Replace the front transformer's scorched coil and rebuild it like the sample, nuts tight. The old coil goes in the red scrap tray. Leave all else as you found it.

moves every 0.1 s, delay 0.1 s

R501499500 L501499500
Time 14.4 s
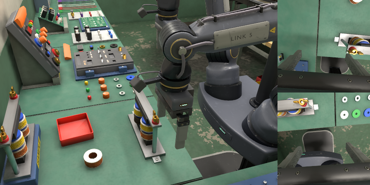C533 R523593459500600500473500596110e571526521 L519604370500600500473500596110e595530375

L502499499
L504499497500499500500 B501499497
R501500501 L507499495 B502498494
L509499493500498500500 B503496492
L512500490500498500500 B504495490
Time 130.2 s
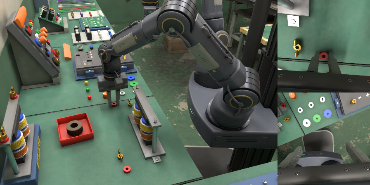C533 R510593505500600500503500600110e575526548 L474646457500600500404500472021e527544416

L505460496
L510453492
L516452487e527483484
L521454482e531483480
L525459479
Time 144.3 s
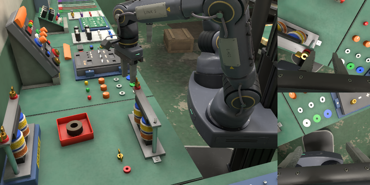C533 R510593504500600500503500600110e575526548 L492611448500600500439500579042e552531402

L520499499500490500500
L518500489500491500500
L511500482500491500500
L503500477500490500500
L493500476500490499500
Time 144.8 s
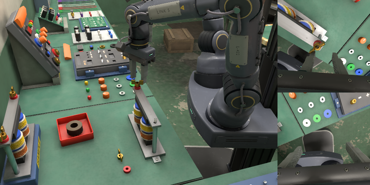C533 R511593505500600500503500600110e575526548 L499611443499600500426499568042e560529399

L487500478500490499500
L482500483500490500500
L479499491500491501500
L479499500499491501500
L481499509499491500500
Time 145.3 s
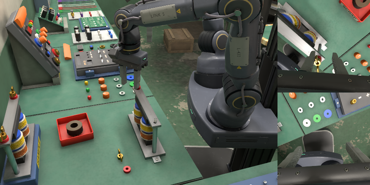C533 R510593504500600500503500600110e575526548 L490611436500600500416500554043e556530399

L488499516500490500500
L498500520500490501500
L507500520500490501500
L511499520501491500500
L515499514501491500500
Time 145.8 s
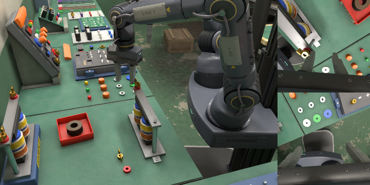C533 R510593504500600500503500600110e575526548 L489611445500600500407500538042e551531403

L520500504500490500500
L521499494500490500500
L518499486500491500500
L511500480500491500500
L504500475500490500500
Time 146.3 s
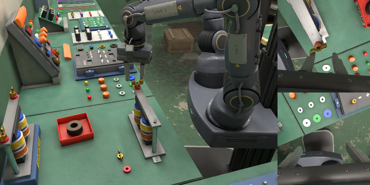C533 R511593505500600500503500600110e575526548 L497611442499600500402499521042e560528401

L496500475500490500500
L490500477500490500500
L485499483500491500500
L481499492499491500500
L481500502499491500500
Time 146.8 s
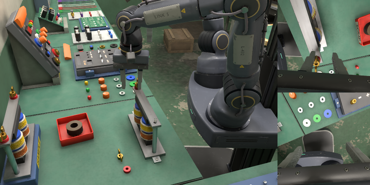C533 R510593505500600500503500600110e575526548 L491611432500600500400500504043e559529400

L484500511500490500500
L490499518500490501500
L496499521500490501500
L503499521500491500500
L511500517500491500500
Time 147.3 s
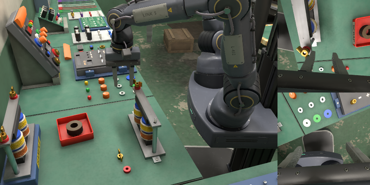C533 R510593505500600500503500600110e575526548 L487612440500600500401500486042e552530404

L518500510500490500500
L523499503500490500500
L522499495500490500500
L518499485500490500500
L512500477500491500500
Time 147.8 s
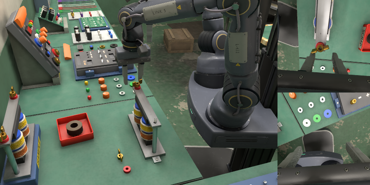C533 R510593505500600500503500600110e575526548 L496612440500600500405499468042e560528402

L508500474500491500500
L503500478500492500500
L497499485500493500500
L496499493500495500500
L501499501
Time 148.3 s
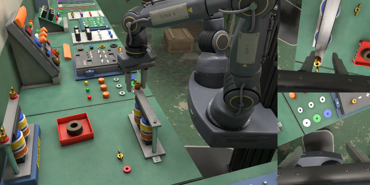C533 R510593505500600500503500600110e575526548 L497612431500600500410500455042e564527400

L505500509
L507500515
L506501516
L502501514
L499500510
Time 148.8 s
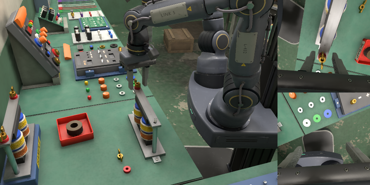C533 R510593505500600500503500600110e575526548 L499612437500600500411500455042e563527401

hold
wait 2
L501500500500500500460
L501500500500500500460
L501500500500500500460
hold
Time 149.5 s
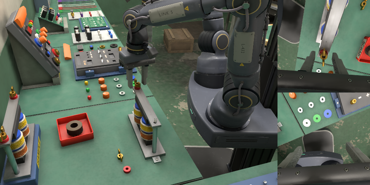C533 R510593505500600500503500600110e575526548 L498612438500600500411500455041e562527402

hold
L501499500500500500473
hold
hold
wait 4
L501499500500519500500
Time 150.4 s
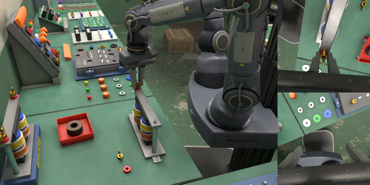C533 R510593505500600500503500600110e575526548 L498612438500600500411500455017e562527402

L501499500500539500500
L501499500500548500500
L501499500500548500500e497503494
L501499500500548500500
L501499500500547500500
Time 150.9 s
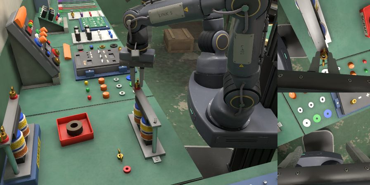C533 R510593505500600500503500600110e575526548 L498612438500600500405500532017e562528399

L501499500500541500500
L501499500500535500500
L501499500500532500500
L501499500500531500500
L501499500500524500500
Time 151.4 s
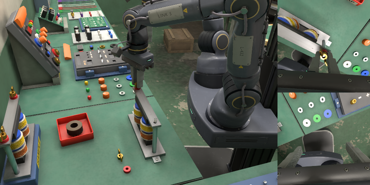C533 R510593505500600500503500600110e575526548 L498612438500600500444500583017e561529398

L501499500500516500500
L501499500500512500500
L501499500500499500500
hold
hold
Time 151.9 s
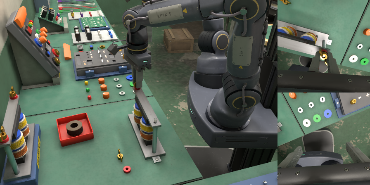C533 R510593505500600500503500600110e575526548 L498612438500600500453500588017e561529398

hold
hold
L501499500500499500527
hold
hold
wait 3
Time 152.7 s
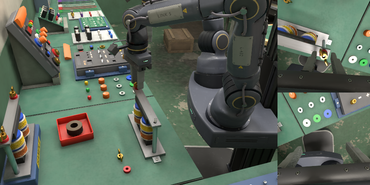C533 R510593505500600500503500600110e575526548 L498612438500600500452500588044e561529398

L501499500
L501493500
L501486500
L500482496500498500500
L499484490500494500500
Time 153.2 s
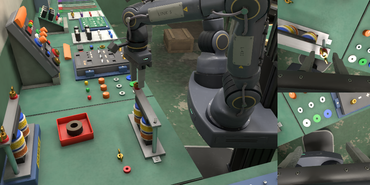C533 R510593505500600500503500600110e575526548 L498609438500600500452500588044e563529398

L498492477500485500500
L496501463500476500494
L495509452500470500500
L494513447500467500500
L494516447500467501500
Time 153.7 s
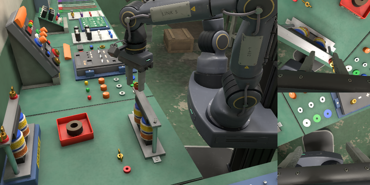C533 R510593505500600500503500600110e575526548 L496608420501600501423500564038e567528396

L494517448499468501500
L494519448499468500500
L494521449500469500500
L495525450500469500500
L495528452499470500500
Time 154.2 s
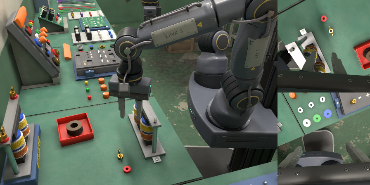C533 R510593505500600500503500600110e575526548 L493619392500600501400500509038e564530393

L495531460499474500500
L496534468500479501500
L498530479500487501500
L500522490499494500500
L501511498
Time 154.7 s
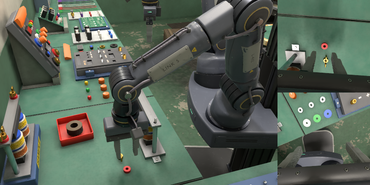C533 R510593504500600500503500600110e575526548 L491635375500600501404500472038e555535390

hold
L501499501
hold
hold
hold
L500505501
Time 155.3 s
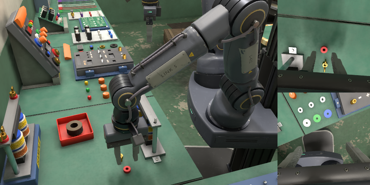C533 R510593504500600500503500600110e575526548 L491637375500600500404500472038e554535390

L500511501
L501519500
L501522500
L501518501
L500511501
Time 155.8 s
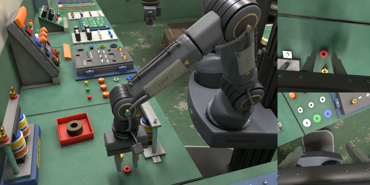C533 R510593504500600500503500600110e575526548 L491646375500600500404500472038e549537388

hold
L501501500
hold
L501499501500500501462
hold
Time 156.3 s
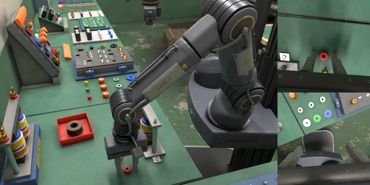C533 R510593504500600500503500600110e575526548 L491648375500600500404500472038e549538388

L501499501500500500500
hold
hold
hold
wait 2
L500493500
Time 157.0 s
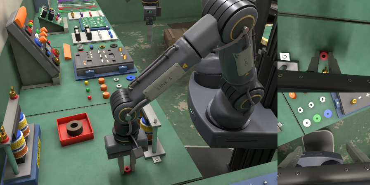C533 R510593504500600500503500600110e575526548 L491647375500600500404500472021e549538388

L501485500
L501473501
L502462502
L505454503
L507451505
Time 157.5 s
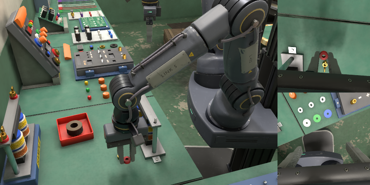C533 R510593504500600500503500600110e575526548 L491632376500600500404500472021e557533391

L511453508
L516455512
L524462517
L531470522
L533480525
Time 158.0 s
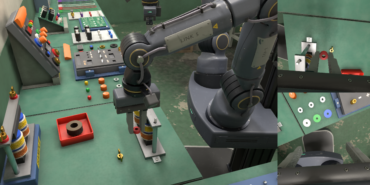C533 R510593504500600500503500600110e575526548 L501611383499600500404499472021e575528394

L532487524
L524495518
L514500511
L507502505
hold
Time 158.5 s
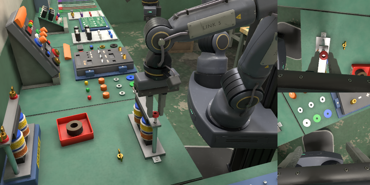C533 R510593504500600500503500600110e575526548 L511608391500600500404500472021e586527395

hold
hold
L501503500
L501505500
L501507500
L501507500
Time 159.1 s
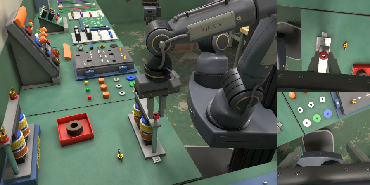C533 R510593504500600500503500600110e575526548 L511610391500600500404500472021e586527395

L501508500
L501508500
L501507500
L500505500
L501503501
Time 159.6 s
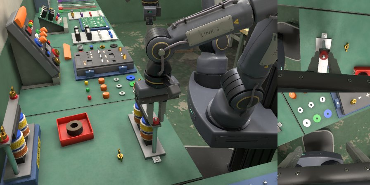C533 R510593504500600500503500600110e575526548 L511614391500600500404500472021e584527395

hold
hold
L501499500
hold
hold
hold
L501499500500500500517
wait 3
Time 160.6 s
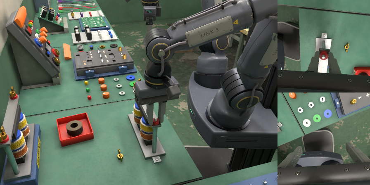C533 R510593504500600500503500600110e575526548 L511614391500600500404500472033e584527395

hold
hold
L501498501
L501493501
L498488501
L492484500
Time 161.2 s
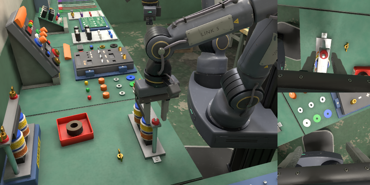C533 R510593504500600500503500600110e575526548 L511612391500600500404500472038e585527395

L483486498500500500497
L471496496
L463509495500500500497
L460520495
L463529496
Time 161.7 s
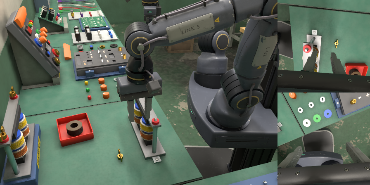C533 R510593504500600500503500600110e575526548 L495613389501600500404501472035e569529394

L471536497
L480541498
L488542498
L494537499
L498526500
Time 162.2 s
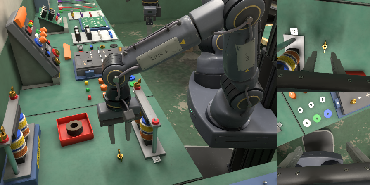C533 R510593504500600500503500600110e575526548 L485633388501600500404501472035e552534393

L500514501
L501506501
hold
L501499500
hold
L501501500
L501507500
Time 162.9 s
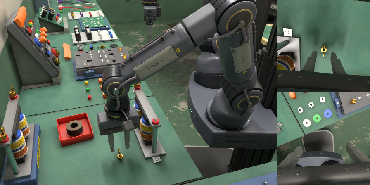C533 R510593504500600500503500600110e575526548 L485637388500600500404500472035e550535393

L501513500
L501519500
L500521500
L501516501
L501509501
